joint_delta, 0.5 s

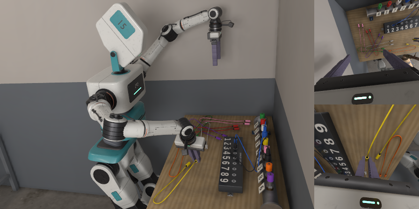R joints 98 52 -113 102 -70 52 -43, 475 -161 867, 6 44 -90, -99 12 0, 12. L joints 141 28 -134 52 133 -106 13, 517 322 1216, 0 0 -100, 0 -100 0, 128. Torso joints 342. Base. Camera 746 -1303 1659, -33 86 -39, 94 31 -11

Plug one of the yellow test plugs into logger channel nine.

R551303474321440710325488 L500501500500500500500500
